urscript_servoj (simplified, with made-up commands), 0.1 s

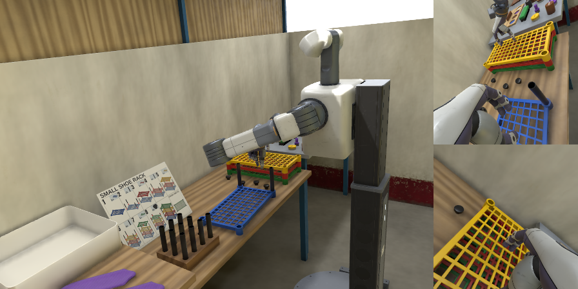R joints 31 50 -30 78 50 -53 10, 623 -431 155, 0 0 -100, 100 2 0, 76, tips 15 1 124, 24 92 125, 6 92 125, -10 40 66, -21 39 60. L joints 69 26 -94 120 37 -66 57, 415 -51 222, 0 0 -100, -70 72 0, 35, tips 15 -22 125, 24 -72 125, 7 -72 126, -10 -40 66, -22 -39 59. Torso joints 706. Base. Camera -390 1325 848, 59 -75 -30, -80 -59 -10
right: servoj([0.5421, 0.8799, -0.5287, 1.3587, 0.8804, -0.9289, 0.1700])
right: rq_move(53)
right: set_thumb([0.015, 0.001, 0.124])
right: set_index([0.024, 0.092, 0.125])
right: set_middle([0.006, 0.092, 0.125])
right: set_ring([-0.010, 0.040, 0.066])
right: set_little([-0.021, 0.039, 0.060])
left: servoj([1.2029, 0.4453, -1.6325, 2.0994, 0.6416, -1.1595, 0.9877])
left: rq_move(163)
left: set_thumb([0.015, -0.022, 0.125])
left: set_index([0.024, -0.072, 0.125])
left: set_middle([0.007, -0.072, 0.126])
left: set_ring([-0.010, -0.040, 0.066])
left: set_little([-0.022, -0.039, 0.059])
set_torso([0.706])
set_base([0.000, 0.000, 0.0000])

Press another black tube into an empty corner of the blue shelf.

right: servoj([0.5450, 0.8452, -0.5424, 1.3330, 0.8449, -0.9087, 0.1808])
right: rq_move(54)
right: set_middle([0.007, 0.092, 0.125])
right: set_ring([-0.010, 0.040, 0.065])
left: servoj([1.2186, 0.6462, -1.6339, 2.1981, 0.6820, -1.0827, 0.9116])
left: rq_move(164)
left: set_little([-0.021, -0.039, 0.059])
set_base([0.000, 0.000, -0.0002])
